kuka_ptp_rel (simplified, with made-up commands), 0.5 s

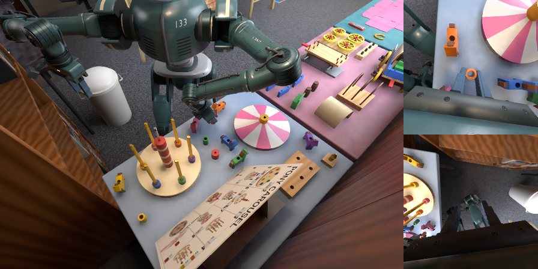R joints 111 72 -88 129 -70 103 84, 320 -277 248, 0 0 -100, -42 -91 0, 49. L joints 100 32 -120 127 97 -85 37, 262 180 56, -25 35 -90, 81 58 0, 22. Torso joints 323. Base. Camera 813 203 750, -55 -7 -83, -8 100 -3

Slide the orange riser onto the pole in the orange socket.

R: PTP_REL {A1 -0.10, A2 0.03, A3 -0.07, A4 0.12, A5 -0.13, A6 -0.12, A7 0.04}
L: PTP_REL {A1 9.42, A2 -10.82, A3 12.79, A4 -5.18, A5 8.85, A6 -11.22, A7 -22.23}
L: GRIP(0.0)
SET_torso({t1 1.1})
